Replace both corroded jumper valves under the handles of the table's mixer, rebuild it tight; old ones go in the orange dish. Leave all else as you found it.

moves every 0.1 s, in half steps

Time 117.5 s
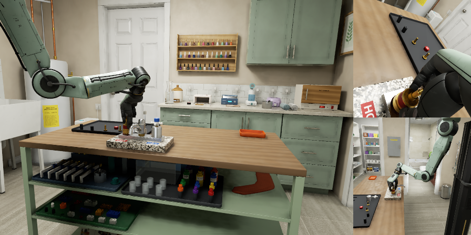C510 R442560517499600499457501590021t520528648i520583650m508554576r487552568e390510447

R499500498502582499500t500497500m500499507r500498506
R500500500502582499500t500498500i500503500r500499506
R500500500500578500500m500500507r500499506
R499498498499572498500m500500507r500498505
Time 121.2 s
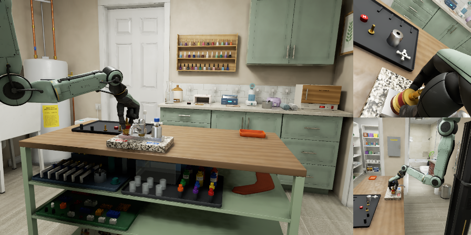C510 R442560517500600500535500594015t521533648i520580650m508554576r487550568e368515434

R501498502500438500500
R501498502500432500500
R501500502500426500500
R500498500500422500500
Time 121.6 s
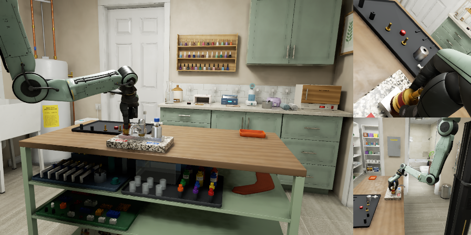C510 R442560517501600500483500599015t521533648i520580650m508554576r487552568e379513440

R498498501498416501500
R499498503498416501500
R501496502498424501500
R500494500498438501500
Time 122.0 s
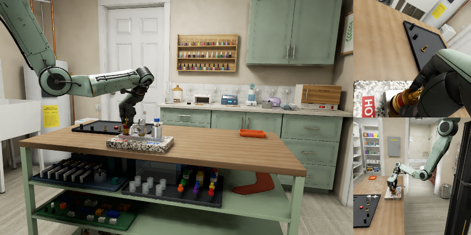C510 R442559517500600500435500576015t521533648i520580650m508554576r487552568e394508450

R498494501498454501500
R498496501498470501500
R500498500498486501500
R500498500500496500500
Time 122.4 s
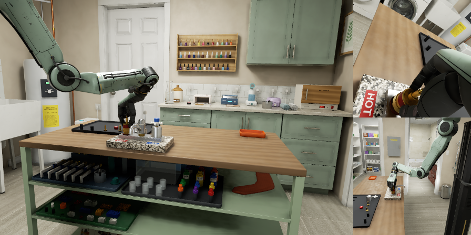C510 R442559517500600500418500558015t521533648i520580650m508554576r487552568e400505455

R499498498
hold
R500494500
R500484500t499524492
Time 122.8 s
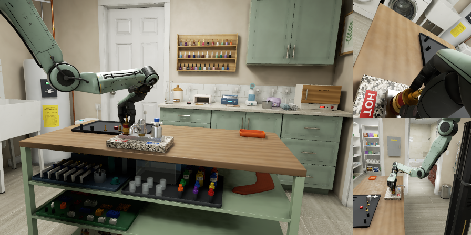C510 R442558517500600500418500558015t521533648i520580650m508554576r487552568e399505455

R498470501500502500500
R494454506500508500500
R482452520500510500500
R456472552498504501500
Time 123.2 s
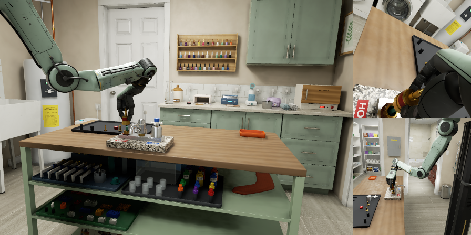C510 R439549521500600500421500562015t519533648i520580650m508554576r487552568e398505455

R435492575
R429502584500504500500
R428508587502508499500t502524493
R427510585503508501500
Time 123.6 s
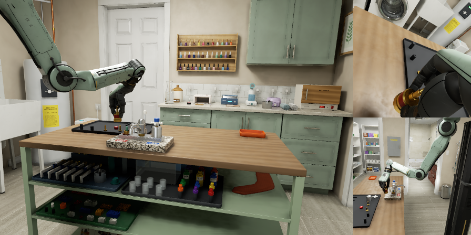C510 R423551539500600499423501564015t519533648i520580650m508554576r487552568e393505461

R428508582501508502500
R428510582501508502500
R429514584503508501500
R429518584502508499500
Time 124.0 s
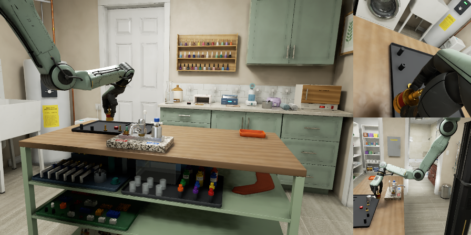C510 R410553555500600499426501568015t519533648i520580650m508554576r487552568e388504468

R429518584502508499500
R429518584503508501500
R430522581503510501500
R431526583503510501500
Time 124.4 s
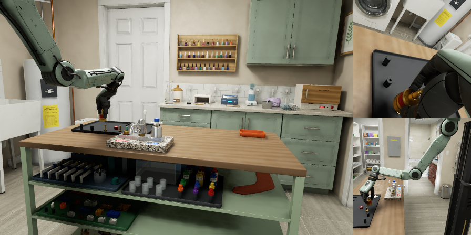C510 R392559575500600498431501573015t519533648i520580650m508554576r487552568e384501477

R431532580503508501500
R436536577504508500500
R445542565503508498500
R463546543502506499500
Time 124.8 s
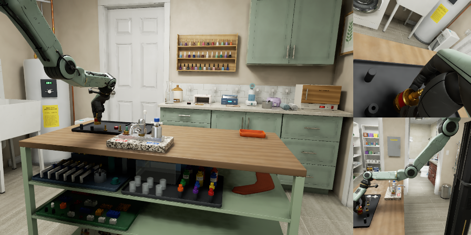C510 R380566590500600499435501576015t519533648i520580650m508554576r487552568e380494489

R481542523
R496532509503502501500
R501520502
Rt503524492
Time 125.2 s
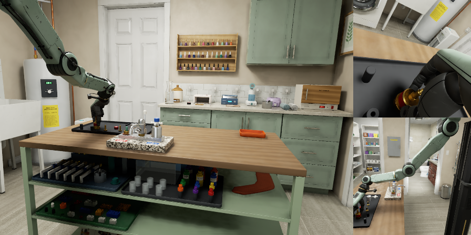C510 R378574593499600499436500577015t519533648i520580650m508554576r487552568e380490494

hold
hold
hold
R500500500t501515496i502485496
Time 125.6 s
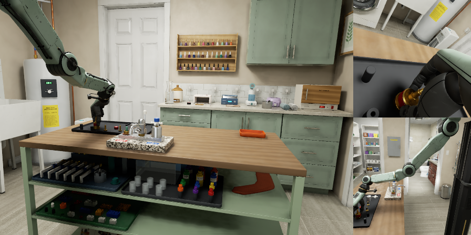C510 R378574593500600500436500577015t520533648i520580650m508554576r487552568e380491494

Rt500502500i500497500
R500500500500502500500t500499500i500501500
R500500500
Ri500501500
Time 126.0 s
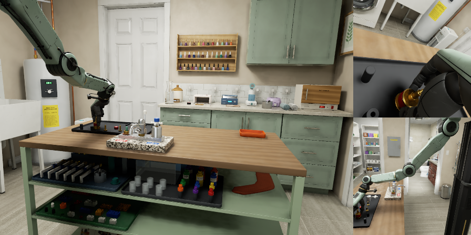C510 R378574593500600500437500578018t520530649i520582650m508554576r487552568e379491493

R499500498500502500500t500500499i500501500
Rt500497500i500504500
R500496500t500494500i500506500m500499505r500498505
R500486500500498500500i500504500m500500507r500499506
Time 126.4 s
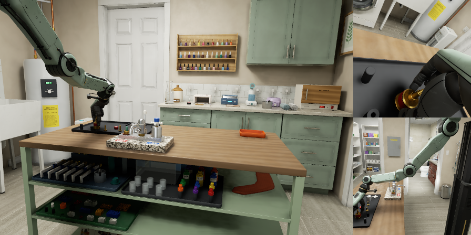C510 R378573593500600500438500578024t520527648i520587650m509553579r487551570e379491493

R500474500500496500500t500497500m500500507r500499506
R500456500m499500507r500499506
R502436496500500500500m499499506r500498505
R511428487500506500500m500499505r500498504
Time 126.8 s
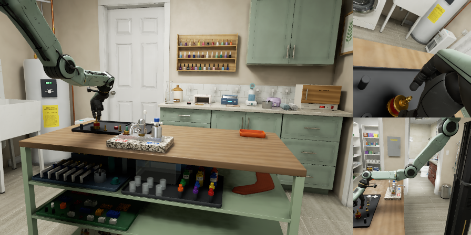C510 R378562592500600500437500578026t520525648i520588650m508552588r487549578e379494490

R521430476500510500500m500500502
R541450452498512501500m500500501r500500501
R560474429498514501500r500500501
R568488418498514501500m500500501
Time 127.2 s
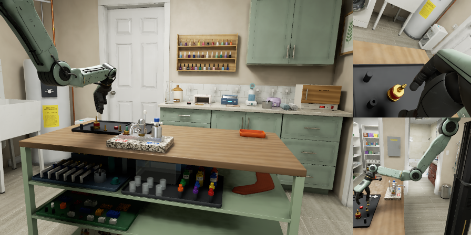C510 R388552580500600501445499584026t520525648i520588650m508552589r487548579e379501479

R569492417497514499500
R570494419497514499500
R570496419498514501500
R570498419498514501500
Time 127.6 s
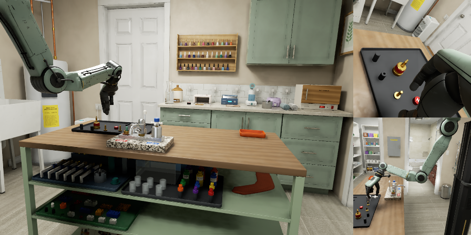C510 R401551565499600500453499588026t520525648i520588650m508552590r487548580e381507465

R570498419499514498500
R569498417499514498500
R569500417497512499500
R570502419497514499500
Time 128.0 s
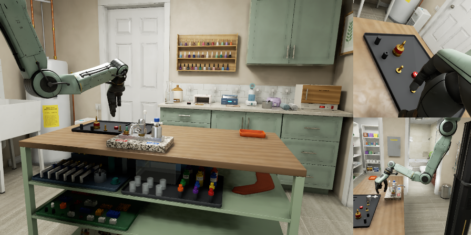C510 R418550545500600501464499593026t520525648i520588650m508552590r487548580e381510454

R570502419497514499500
R570502419497514499500
R569504417498514501500
R567506421500512500500
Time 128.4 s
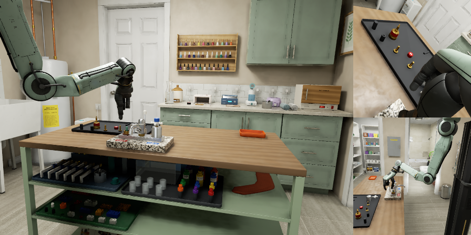C510 R433550527499600501474499597026t520525648i520588650m508552590r487548580e381512446

R562510428499512498500
R546516447497510499500
R527522468497506499500
R512518486
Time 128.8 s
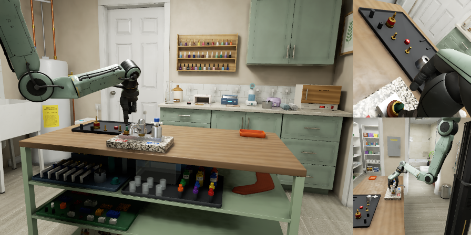C510 R441554517499600500480500598026t520525648i520588650m508552590r487548580e382512443

R505508497
hold
hold
R500518500i500499500
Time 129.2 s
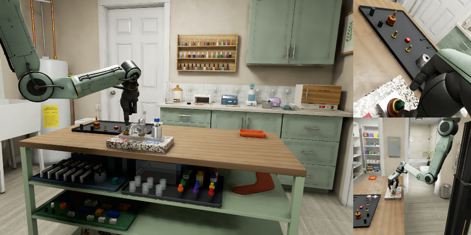C510 R442554517500600500479500598026t520525648i520588650m508552590r487548580e382512442

R501534502t500504500i500495500
R498536501t500507500i500492500
R500526500t500509500i500495500
R500514500t499503500i500495500
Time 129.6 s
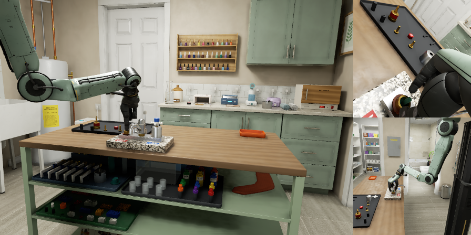C510 R442561517500600500479500598015t520532648i520581650m508552590r487548580e381513442

Rt499502500i500496500
Rt500499500i500497499
Rt501509498i501490497m500500498r500500498
Rt500501500i500498500m500501500r500500501
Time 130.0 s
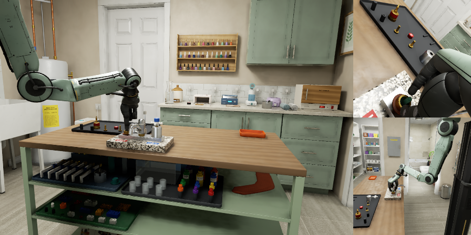C510 R442561517500600500479500598008t520536647i521574648m508552589r487548579e381513442

Rt500502501i500499501r500500501
Rt500500501i500501501m500500501r500500501
Rt500503501i500497501
Rt500505500i500496500
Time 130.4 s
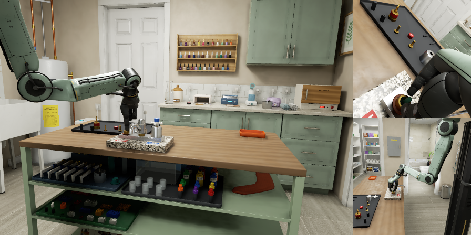C510 R442561517500600500479500598007t520537649i521574650m508553589r487548580e381513442

Rt500505500i501496500
Rt500505500i501494500
Rt500505500
Rt499505500i500495500
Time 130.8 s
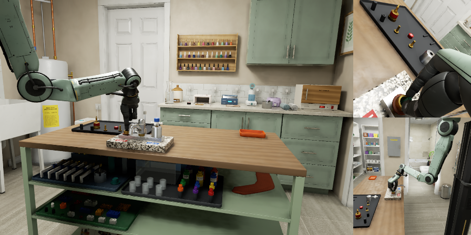C510 R442561517500600500479500598000t520543649i522568651m508552589r487548580e381513442

Rt500502499
Rt501506498i501493498m500500498r500500498
Rt501509497i502489496m500499496r500500496
Rt501510497
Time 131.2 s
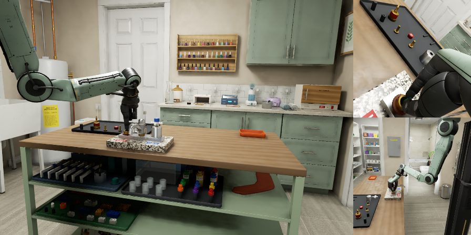C510 R442561517500600500479500598000t520543649i522566650m508552587r487548577e381513442

R500490500t501511497i502489497m500500496r500500496
R500476500m500500496r500500497
R500456500500504500500m500500496r500500497
R498442504500506500500i501489496m500500496r500501497
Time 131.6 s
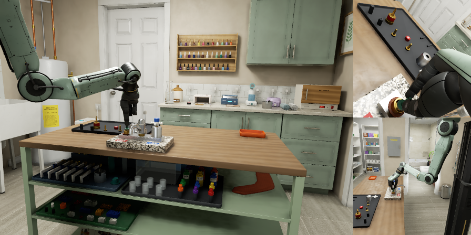C510 R442555517500600500481500598000t519544649i522566651m508552582r487549573e382513442

R483438522500514500500
R464438542500520500500m500500496r500501497
R448444561500524500500
R438450572500526500500i502490496m500501497r500501497
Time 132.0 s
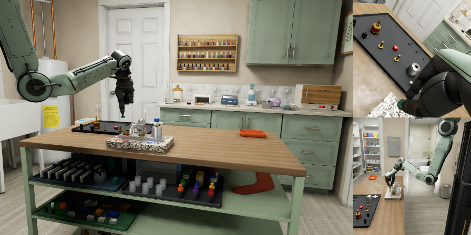C510 R433542528500600500497500600000t519544649i522566651m508552578r487550570e379513444

R434454576499526503500
R435456578501526502500
R436458577500526500500m500501499r500501499
R435458578500526500500
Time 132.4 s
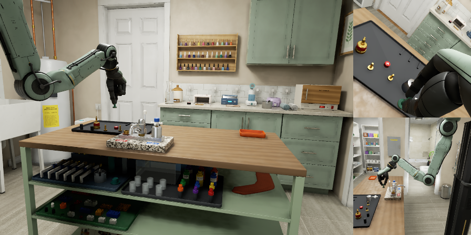C510 R421533542500600499514501599000t519544649i522567650m508553576r487551568e376512449

R433458579503526501500
R435462575503526501500
R443464569500524500500
R452470556500518500500
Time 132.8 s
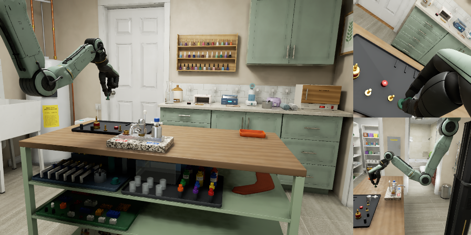C510 R406524560500600499535501594000t519544649i522567650m508554576r487551568e374510460

R473484532503510501500
hold
hold
hold
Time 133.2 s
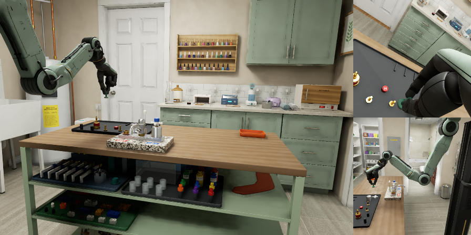C510 R403523563500600500538500593000t519544649i522567650m508554576r487551568e373509463

hold
hold
Rt502511497 B500500499
B500500497
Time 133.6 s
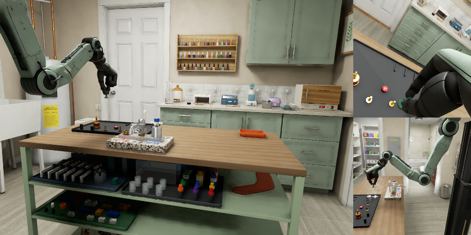C510 R404523563500600500538500593000t519544649i522567650m508554576r487551568e373509463

B500500493
B500500488
B500500484
B500500481
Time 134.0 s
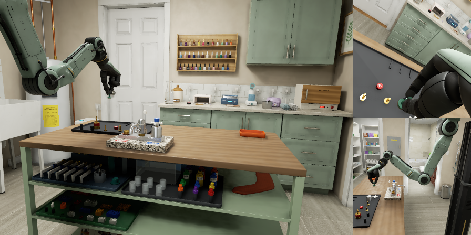C510 R409523561500600500541500591000t520544649i522567650m508554576r487551568e375509462

B500500477
B500500474
B500500471
R502498499 B500500467
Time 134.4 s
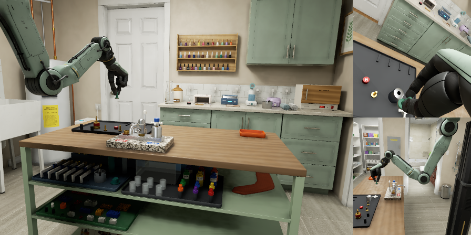C510 R420523557500600500548500588000t520544649i522567650m508554576r487551568e379509461

B500500463
B500500460
B500500457
B500500454
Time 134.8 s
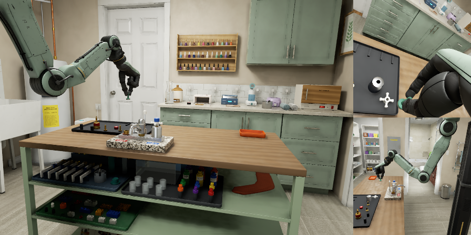C510 R440522546500600500559500580000t520544649i522567650m508554576r487551568e385509457

B500500451
B500500449
R501500499 B500500446
B500500443
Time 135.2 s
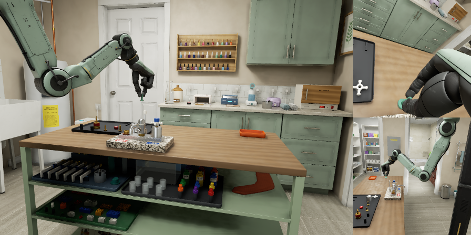C510 R460523531500600500571500570000t520544649i522567650m508554576r487551568e392509452

B500500441
Rt503510497 B500500439
B500500437
B500500436
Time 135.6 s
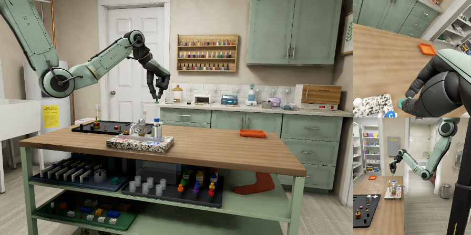C510 R481523509500600500583500555000t520544649i522567650m508554576r487551568e399509444

B500500434
B500500432
R500500500500502500500 B500500431
B500500430
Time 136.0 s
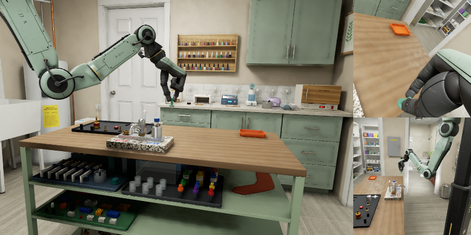C510 R497523484500600500592500539000t521544649i522567650m508554576r487551568e405509435

B500500429
B500500429
B500500429
B500500428
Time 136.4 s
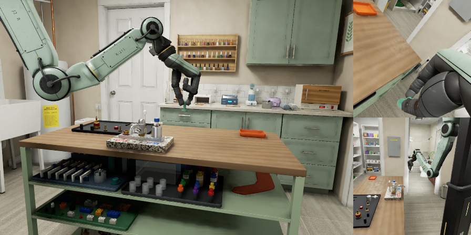C510 R510523447500600500599500515000t521544649i522567650m508554576r487551568e409509423

B500500428
B500500429
B500500429
B500500429
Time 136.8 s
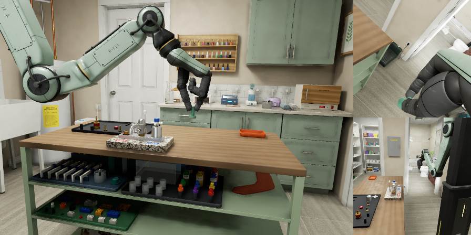C510 R515523412500600500600500493000t521544649i522567650m508554576r487551568e410509411

B500500430
B500500432
B500500433
B500500434
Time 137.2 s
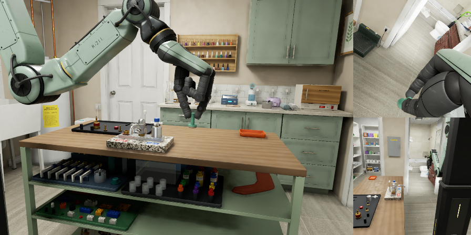C510 R512523379500600500596500472000t521544649i522567650m508554576r487551568e409509400

B500500436
B500500438
B500500439
B500500442
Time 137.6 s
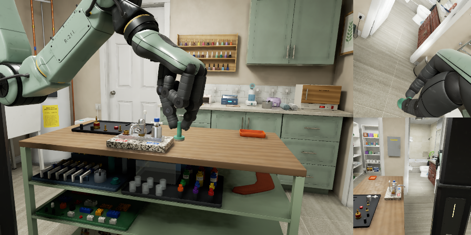C510 R503523350500600500589500455000t521544649i522567650m508554576r487551568e406509389

B500500444
B500500447
B500500449
B500500452
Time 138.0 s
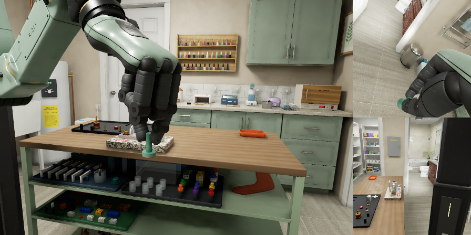C510 R491523327500600500581500441000t521544649i522567650m508554576r487551568e402509381

B500500455
B500500458
B500500462
B500500465
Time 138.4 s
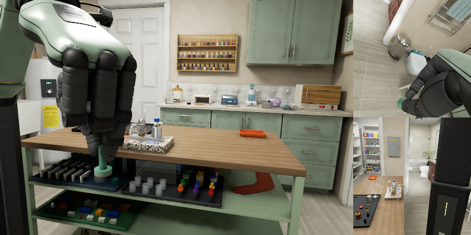C510 R480523311500600500573500431000t521544649i522567650m508554576r487551568e397509375

R500500503 B500500468
Rt500511497 B500500471
B500500475
B500500479
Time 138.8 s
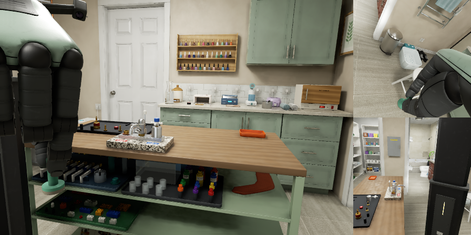C510 R471523301500600500567500425000t520544649i522567650m508554576r487551568e394509372

B500500483
R502500501500498500500 B500500486
B500500490
B500500494
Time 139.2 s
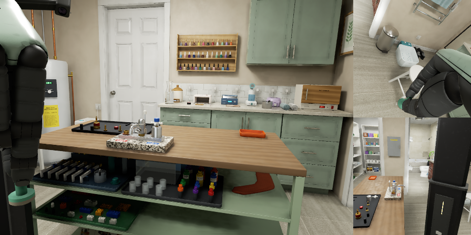C510 R467523297500600500564500424000t520544649i522567650m508554576r487551568e392509370

hold
B503500503
B508500508
B514500514
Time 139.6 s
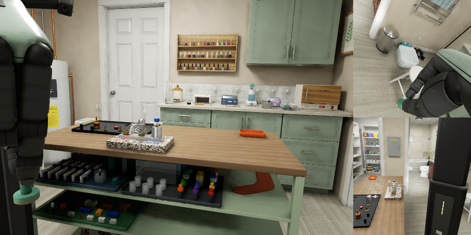C510 R469522297501600500565500424000t520544649i522567650m508554576r487551568e394509369

R504502498 B520500520
Rt502510497 B526501526
B531501531
R504500501 B535501535
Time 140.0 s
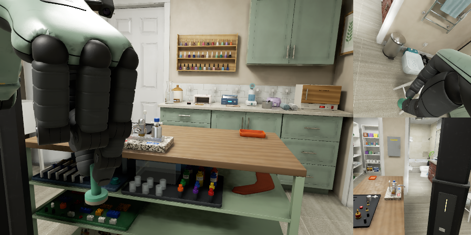C510 R487522298500600500571500430000t520544649i522567650m508554576r487551568e404509365

B540502539
B544502544
B549502547
B553503551
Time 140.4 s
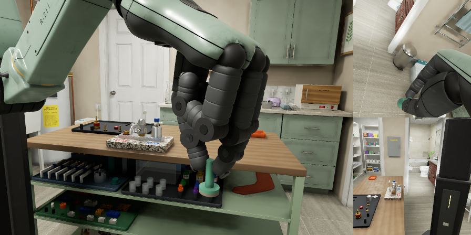C510 R516522303500600500581500441000t520544649i522567650m508554576r487551568e423509358

B556503556
R501502501 B558503557
B561503559
B563504562
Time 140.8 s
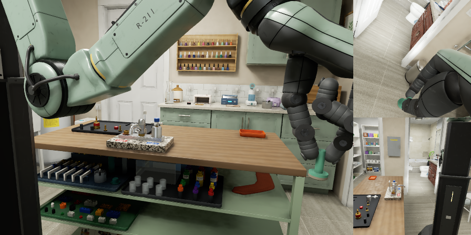C510 R551522316500600500590500456000t520544649i522567650m508554576r487551568e450509353

B564504563
B564504563
R501500502 B565504563
B565504563
